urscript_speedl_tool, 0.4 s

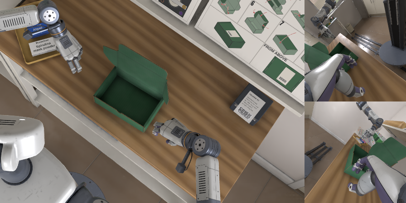R 143 1410 373, -17 98 13, -76 -21 61, 36, tips 15 21 124, 24 72 125, 6 72 125, -10 41 66, -21 39 60. L -214 1407 658, 0 100 -1, -62 1 78, 70, tips 15 -4 124, 24 -89 125, 6 -89 126, -10 -40 65, -21 -40 58. Base. Camera 2385, 7 94 34, 100 -7 0

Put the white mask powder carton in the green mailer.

speedl(in_tool([0.000, 0.000, 0.000, 0.00, 0.00, 0.00]), a=5) # right
rq_move(159) # right
set_thumb([0.000, 0.000, 0.000]) # right
set_index([0.000, 0.000, 0.000]) # right
set_middle([0.000, 0.000, 0.000]) # right
set_ring([0.000, 0.000, 0.000]) # right
set_little([0.000, 0.000, 0.000]) # right
speedl(in_tool([0.045, 0.263, 0.028, -0.01, 0.02, 0.50]), a=5) # left
rq_move(70) # left
set_thumb([0.000, 0.000, 0.000]) # left
set_index([0.000, 0.000, 0.000]) # left
set_middle([0.000, 0.000, 0.000]) # left
set_ring([0.000, 0.000, 0.000]) # left
set_little([0.000, 0.000, 0.002]) # left
set_base([0.000, 0.000, 0.000])
